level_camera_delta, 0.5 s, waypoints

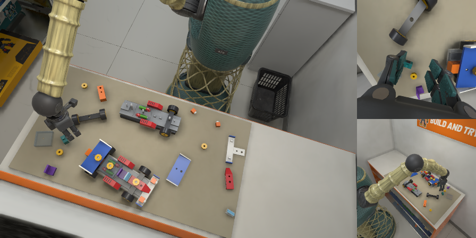R -337 962 363, 0 100 0, 64 0 -77, 55. Base. Camera 1083, 10 91 41, 99 -11 0

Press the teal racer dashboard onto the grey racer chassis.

R453522490500508501500 B500500500
